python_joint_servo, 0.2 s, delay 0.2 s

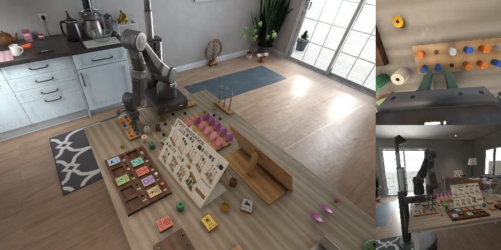R joints 60 49 117 -1 14 29, 169 -320 66, 0 0 -100, -100 -3 0, 31. Torso joints 532. Base. Camera 1301 -629 1042, -63 42 -65, 53 84 3
arm.servo_j([1.044, 0.857, 2.043, -0.010, 0.242, 0.511])
arm.gripper.move(0.031)
torso.move(0.532)
base.move(0.000, 0.000, 0.000)

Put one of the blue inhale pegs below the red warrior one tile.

arm.servo_j([1.044, 0.884, 2.038, -0.010, 0.220, 0.512])
